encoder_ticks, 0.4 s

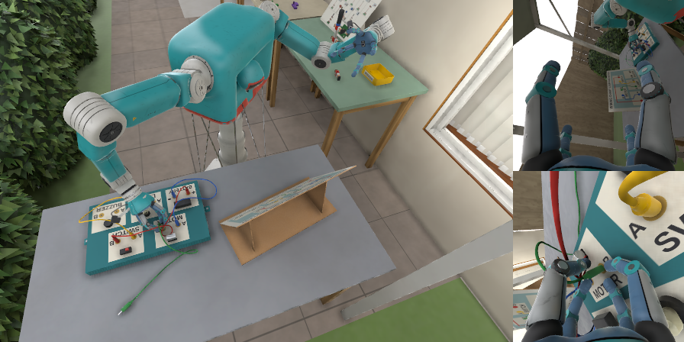R joints 13 112 -121 116 96 63 -139, 75 -618 52, 69 -16 -71, -35 78 -52, 30, tips 0 -24 124, 20 0 123, 0 19 122, -24 0 123. L joints 55 25 -2 88 118 -88 22, 454 89 431, -28 -96 -7, -86 28 -42, 126, tips 0 73 123, 73 0 123, 0 -73 123, -73 0 123. Torso joints 439. Base. Camera 526 -816 880, -25 54 -80, 89 45 3
2197,3325,669,3372,3137,2766,468,30,0,-24,124,20,0,123,0,19,122,-24,0,123,2675,2327,2020,3045,3387,1046,2302,126,0,73,123,73,0,123,0,-73,123,-73,0,123,439,0,0,2048

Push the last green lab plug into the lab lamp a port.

2154,3412,646,3420,3056,2802,503,34,0,-23,123,24,0,124,0,24,124,-24,0,124,2675,2327,2020,3045,3387,1046,2301,126,0,73,123,73,0,123,0,-73,123,-73,0,123,439,0,0,2048
